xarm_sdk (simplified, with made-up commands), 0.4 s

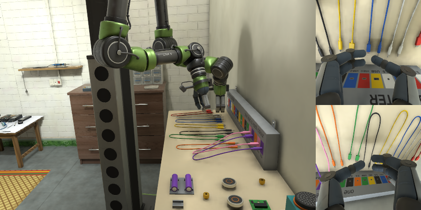R 295 -72 919, 8 21 -97, -37 91 17, 13, tips 0 -16 130, 12 14 130, -12 14 131. L 368 103 857, 0 1 -100, -6 100 1, 10, tips 0 14 130, 12 -13 131, -12 -13 131. Base. Camera 321 -1067 1225, -21 94 -27, 98 20 -5
right.set_servo_cartesian([294.8, -71.9, 918.6, 170.0, 8.7, -159.7])
right.set_gripper_position(87)
right.move_thumb(0.0, -15.7, 129.7)
right.move_index(11.5, 14.2, 130.4)
right.move_middle(-11.5, 14.4, 130.8)
left.set_servo_cartesian([368.1, 103.5, 857.0, 179.6, 0.1, -176.4])
left.set_gripper_position(70)
left.move_thumb(0.0, 14.5, 129.8)
left.move_index(11.5, -13.3, 130.6)
left.move_middle(-11.5, -12.9, 130.7)
base.move(0.0, 0.0, 0.0)

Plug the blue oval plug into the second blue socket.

right.set_servo_cartesian([294.9, -71.9, 918.6, 170.0, 8.7, -159.7])
right.set_gripper_position(88)
right.move_thumb(0.0, -16.2, 129.5)
right.move_index(11.5, 14.1, 130.5)
right.move_middle(-11.5, 14.3, 130.9)
left.set_servo_cartesian([362.0, 103.1, 832.4, 179.6, 0.1, -176.5])
left.move_thumb(0.0, 14.4, 130.1)
left.move_index(11.5, -13.8, 130.9)
left.move_middle(-11.5, -13.2, 130.9)
base.move(0.1, 0.0, 0.0)
